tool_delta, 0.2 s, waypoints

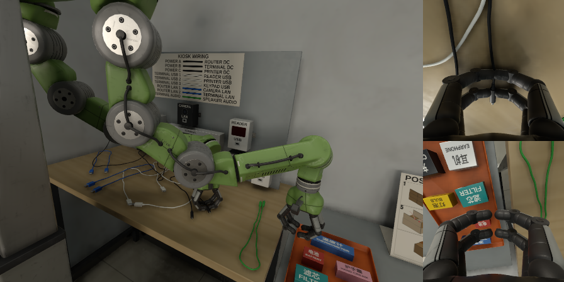R 281 414 514, 3 100 4, -78 0 63, 3, tips 19 -9 131, 18 10 130, -18 9 131, -18 -9 130. L 8 490 723, 2 100 -5, 94 -1 34, 0, tips 19 6 129, 18 -5 129, -18 -11 129, -18 10 129. Base. Camera 1336, 2 28 96, 100 -6 0

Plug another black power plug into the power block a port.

R500500500500500500499t500500500i500500500m500500500r500500500 L500499501500500500501t500482486i500527477m500528477r500472477 B500500500
